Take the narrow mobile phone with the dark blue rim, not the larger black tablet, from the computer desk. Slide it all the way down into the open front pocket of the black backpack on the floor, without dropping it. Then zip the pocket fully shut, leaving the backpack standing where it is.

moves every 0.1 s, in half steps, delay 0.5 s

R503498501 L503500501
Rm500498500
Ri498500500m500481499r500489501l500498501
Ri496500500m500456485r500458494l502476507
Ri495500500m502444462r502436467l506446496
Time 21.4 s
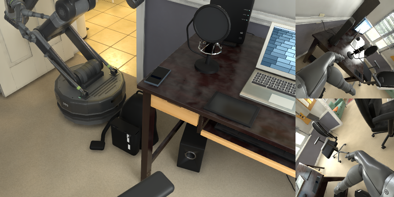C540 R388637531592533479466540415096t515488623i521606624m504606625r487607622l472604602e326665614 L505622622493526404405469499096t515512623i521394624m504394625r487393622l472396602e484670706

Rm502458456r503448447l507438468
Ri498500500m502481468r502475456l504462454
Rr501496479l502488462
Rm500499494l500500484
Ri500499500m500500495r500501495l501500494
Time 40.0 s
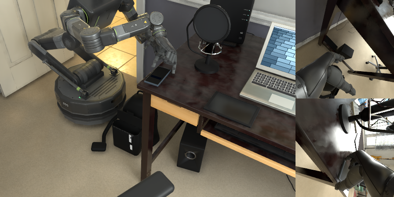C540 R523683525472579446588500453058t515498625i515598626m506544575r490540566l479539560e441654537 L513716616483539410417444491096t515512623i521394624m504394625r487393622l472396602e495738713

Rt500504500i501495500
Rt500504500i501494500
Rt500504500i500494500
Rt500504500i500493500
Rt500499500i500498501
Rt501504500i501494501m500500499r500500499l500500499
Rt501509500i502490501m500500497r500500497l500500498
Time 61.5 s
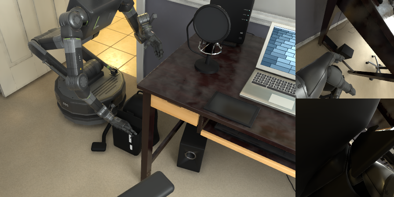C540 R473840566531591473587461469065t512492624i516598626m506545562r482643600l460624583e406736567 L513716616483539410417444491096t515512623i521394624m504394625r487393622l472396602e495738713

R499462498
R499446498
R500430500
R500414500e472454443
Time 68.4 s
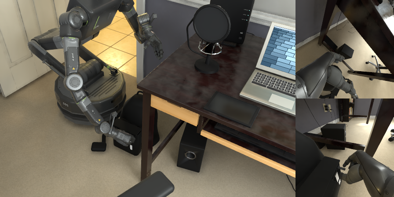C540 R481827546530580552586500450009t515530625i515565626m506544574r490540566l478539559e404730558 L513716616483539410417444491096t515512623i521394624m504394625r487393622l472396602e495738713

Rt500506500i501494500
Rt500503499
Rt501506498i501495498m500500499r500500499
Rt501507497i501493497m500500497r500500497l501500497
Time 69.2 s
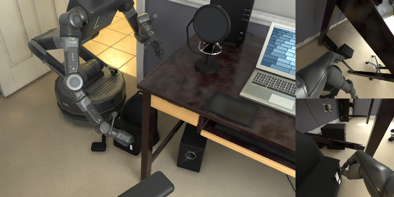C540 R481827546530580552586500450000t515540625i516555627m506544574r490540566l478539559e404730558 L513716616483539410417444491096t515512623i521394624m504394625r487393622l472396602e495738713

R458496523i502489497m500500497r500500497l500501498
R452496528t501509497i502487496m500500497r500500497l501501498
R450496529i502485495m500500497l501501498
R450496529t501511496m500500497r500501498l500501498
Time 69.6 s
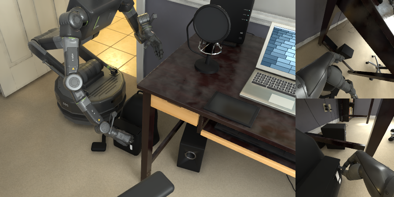C540 R479827547530580552586500450000t515542624i516555626m506544570r490540562l479539556e402730558 L513716616483539410417444491096t515512623i521394624m504394625r487393622l472396602e495738713

R452496528t502511496m500500497
R451496527m500501498r499501498l500501498e453502517
R453496528e453502519
R452496528e454498516
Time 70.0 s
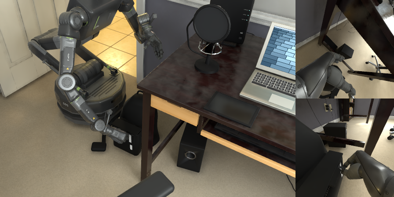C540 R471827552530580552586500450000t514542624i516555626m506544566r490540559l479540553e391729558 L513716616483539410417444491096t515512623i521394624m504394625r487393622l472396602e495738713

R453496528m500500499r500502499e459496512
R455496527e462496512
R461496521e468498512
R470496517e476498510
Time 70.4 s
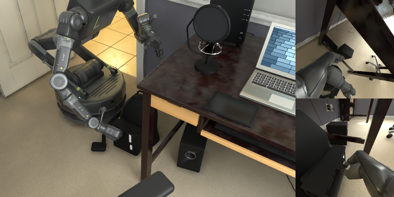C540 R461827557530580552586500450000t515543624i516555626m506545563r490541557l479541551e381729560 L513716616483539410417444491096t515512623i521394624m504394625r487393622l472396602e495738713

R479496512e485498505
Re495500503
hold
hold
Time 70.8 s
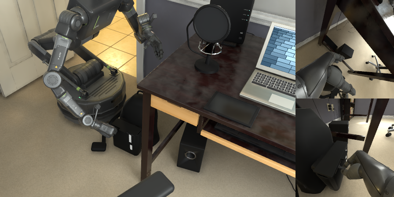C540 R452827562530580552586500450000t515543624i516555626m506545563r490543556l479542551e373728563 L513716616483539410417444491096t515512623i521394624m504394625r487393622l472396602e495738713

Rt502508497i502489496
R496496500t501503499i501496499
R495494498t500499500i500501500
R496490496t500498500i500501500
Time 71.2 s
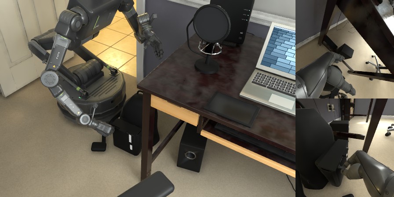C540 R450827564530580552586500450000t515543624i516555626m506545563r490543556l479542551e371728564 L513716616483539410417444491096t515512623i521394624m504394625r487393622l472396602e495738713

R493484490t500498500i500500499
R489474483t500498500i500500499
R484454472t500495500i499503499m500500502r500499501l500499501
R477436462t500488499i499507498r500499502l501497503
R477422462t500484500i499512499m500499507r500498506l500499504
R479412466t501482500i500515500m500499504r500499504l500499503
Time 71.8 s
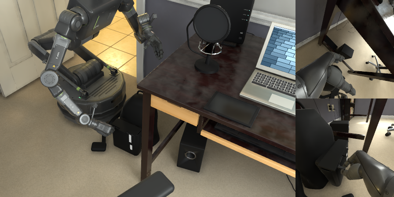C540 R450826563530580552586500450000t514541624i516559627m506545563r490543556l479542551e370727563 L513716616483539410417444491096t515512623i521394624m504394625r487393622l472396602e495738713

R481404467t501482500i500516500m500499507l500500505
R480406470t500484500i500515500m500500505r500498503
R483422475t500489500m500500505r500498503l501500504
R489444483r500499503
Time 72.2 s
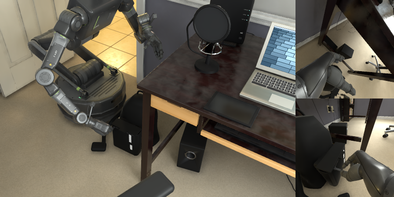C540 R446817557530580552586500450006t514533624i515564625m507545564r490542557l479540553e364717556 L513716616483539410417444491096t515512623i521394624m504394625r487393622l472396602e495738713

R496468491r500500502
R497484495
R499494498501500497500r500501501
Rr500501501
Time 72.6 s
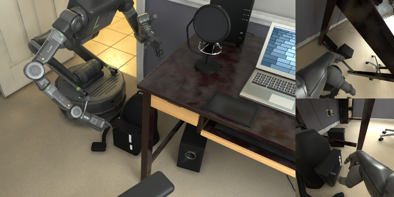C540 R442799551530580551586500450036t515512624i515583625m507544572r490540562l478539558e357701548 L513716616483539410417444491096t515512623i521394624m504394625r487393622l472396602e495738713

hold
hold
hold
hold
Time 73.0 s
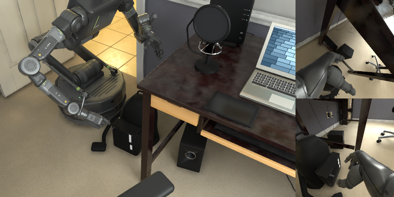C540 R441794549530580552586500450041t515508624i515586625m507544574r490539565l479539559e356698547 L513716616483539410417444491096t515512623i521394624m504394625r487393622l472396602e495738713

hold
hold
hold
hold
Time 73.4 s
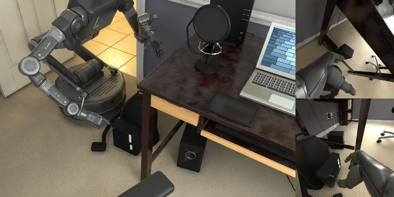C540 R441794549531580552586499450042t515508624i515586625m507544574r490540566l479539559e356698547 L513716616483539410417444491096t515512623i521394624m504394625r487393622l472396602e495738713

hold
hold
hold
hold
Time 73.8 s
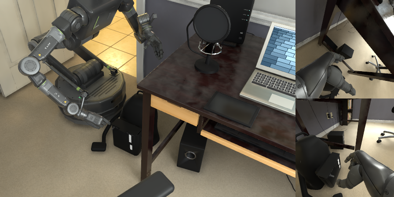C540 R441794549531580552586500450042t515508624i515586625m507544574r490540566l479539559e356698547 L513716616483539410417444491096t515512623i521394624m504394625r487393622l472396602e495738713

hold
hold
hold
hold
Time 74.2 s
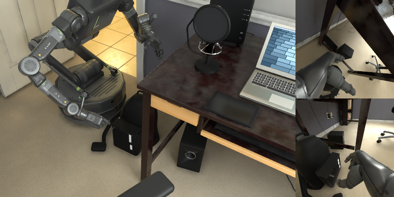C540 R441794549531580552586500450042t515508624i515586625m507544574r490540566l479539559e356698547 L513716616483539410417444491096t515512623i521394624m504394625r487393622l472396602e495738713

done
